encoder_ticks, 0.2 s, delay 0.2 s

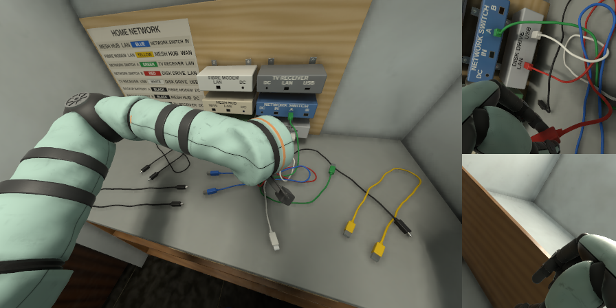R joints 83 32 24 116 -141 66 131, 541 -206 527, 92 38 9, -26 42 87, 16, tips 13 20 105, 12 60 105, 5 36 62. L joints 111 50 -73 125 109 -131 122, 499 80 112, 10 38 -92, -97 24 -1, 2, tips 13 -29 104, 13 -51 104, 6 -37 53. Torso joints 114. Base. Head 17 27. Camera 246 26 415, 67 26 -70, 27 -96 -9
2996,2417,2318,3362,446,2801,3544,16,13,20,105,12,60,105,5,36,62,3315,2614,1221,3474,3285,555,3434,2,13,-29,104,13,-51,104,6,-37,53,114,0,0,2048,2238,2358

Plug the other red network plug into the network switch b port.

2997,2417,2318,3362,446,2801,3544,16,13,20,105,12,60,105,5,37,62,3318,2606,1093,3479,3308,563,3745,0,14,-37,101,14,-43,102,6,-37,53,113,0,0,2048,2238,2358
